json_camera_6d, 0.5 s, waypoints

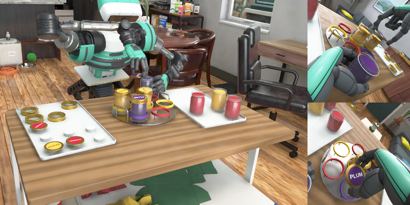R -69 -131 1468, -5 93 36, 63 31 -71, 60, tips 15 8 125, 24 83 125, 6 83 125, -10 40 64, -21 40 57. L -37 -85 1619, -92 30 -23, -33 -35 87, 59, tips 16 -11 124, 21 -84 125, 4 -85 125, -12 -85 121, -27 -81 109. Base. Camera 580, 6 -93 -37
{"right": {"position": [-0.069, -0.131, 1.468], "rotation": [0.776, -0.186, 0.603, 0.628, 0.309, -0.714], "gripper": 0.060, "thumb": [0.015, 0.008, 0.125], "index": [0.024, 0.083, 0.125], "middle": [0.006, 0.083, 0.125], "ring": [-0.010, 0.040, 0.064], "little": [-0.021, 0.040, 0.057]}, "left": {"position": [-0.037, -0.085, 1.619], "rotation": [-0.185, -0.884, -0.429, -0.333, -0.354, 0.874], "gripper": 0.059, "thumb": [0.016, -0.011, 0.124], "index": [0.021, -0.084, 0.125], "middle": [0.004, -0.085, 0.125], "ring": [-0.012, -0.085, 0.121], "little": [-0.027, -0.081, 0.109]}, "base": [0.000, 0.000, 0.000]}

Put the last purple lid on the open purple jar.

{"right": {"position": [-0.034, -0.156, 1.575], "rotation": [0.600, -0.262, 0.756, 0.798, 0.256, -0.545], "gripper": 0.057, "thumb": [0.015, 0.010, 0.125], "index": [0.024, 0.081, 0.125], "middle": [0.006, 0.083, 0.125], "ring": [-0.010, 0.040, 0.065], "little": [-0.021, 0.040, 0.057]}, "left": {"position": [-0.036, -0.084, 1.620], "rotation": [-0.182, -0.883, -0.432, -0.335, -0.357, 0.872], "gripper": 0.044, "thumb": [0.018, -0.051, 0.114], "index": [0.020, -0.062, 0.122], "middle": [0.005, -0.071, 0.122], "ring": [-0.012, -0.079, 0.121], "little": [-0.027, -0.081, 0.109]}, "base": [0.000, 0.000, 0.000]}
